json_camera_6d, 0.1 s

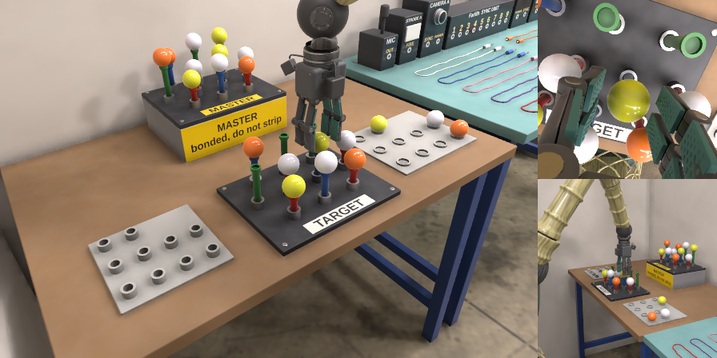R 98 -89 832, 3 83 56, 83 -34 45, 54. Camera 514, -4 -83 -56
{"arm": {"position": [0.098, -0.089, 0.832], "rotation": [-0.563, -0.448, 0.694, 0.826, -0.339, 0.451], "gripper": 0.054}}

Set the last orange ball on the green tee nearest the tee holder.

{"arm": {"position": [0.100, -0.126, 0.807], "rotation": [-0.564, -0.448, 0.694, 0.825, -0.342, 0.450], "gripper": 0.054}}
